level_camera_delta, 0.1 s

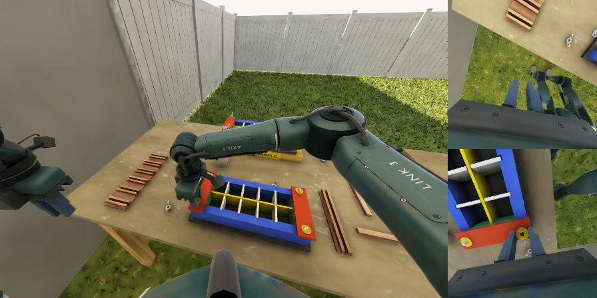R -88 423 278, 1 100 1, -24 1 -97, 25. L -369 319 182, 0 100 0, 100 0 -1, 17. Base. Head 0 38. Camera 534, 0 62 79, 100 0 0

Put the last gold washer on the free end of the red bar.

R497505501500500500475 L500500500 B500500500
